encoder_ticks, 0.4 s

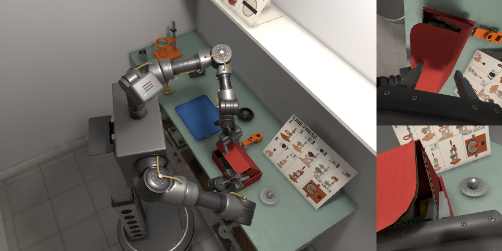R joints 64 16 -147 100 72 -64 -112, 531 -98 109, 86 25 -43, 26 -96 -4, 2. L joints 100 7 -119 110 -52 -14 118, 482 27 220, 22 -19 -96, 93 33 15, 70. Torso joints 924. Base. Camera 107 -714 1531, 11 57 -81, 98 -19 0
2777,2234,379,3189,2871,1325,769,2,3186,2130,692,3305,1456,1886,3388,70,924,0,0,2048

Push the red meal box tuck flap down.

2780,2235,382,3194,2860,1320,775,0,3178,2119,676,3297,1460,1863,3382,70,924,0,0,2048
